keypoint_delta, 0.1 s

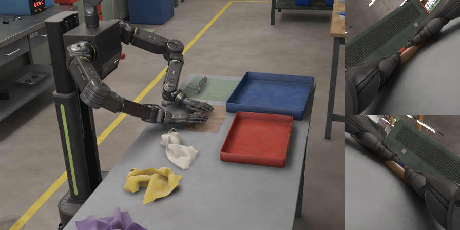R 36 964 1883, 53 84 6, 85 -53 0, 25, tips 44 88 62, 22 122 80, 3 129 86, -15 121 82, -34 105 70. L 68 964 1983, 39 84 -37, -68 54 50, 25, tips 45 -87 62, 23 -120 81, 4 -129 86, -15 -122 82, -34 -103 72. Base. Camera 1757, -2 43 90, 100 5 0

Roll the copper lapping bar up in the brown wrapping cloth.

R510502496495502500503498500t498499501i500500500m500500500r500500500l500500501 L512502496496503503503499498t497500502i500501501m500500500r500500500l500500501 B500500500
